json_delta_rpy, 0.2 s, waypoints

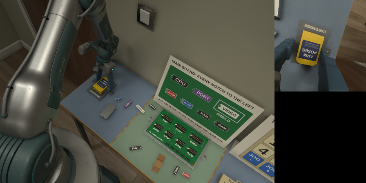R 492 223 32, -24 11 -96, 7 99 9, 69. Camera 62 -248 868, 49 27 -83, 56 -82 7

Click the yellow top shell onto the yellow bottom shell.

{"arm": {"position": {"x": 0.0, "y": 1.8, "z": 6.5}}}
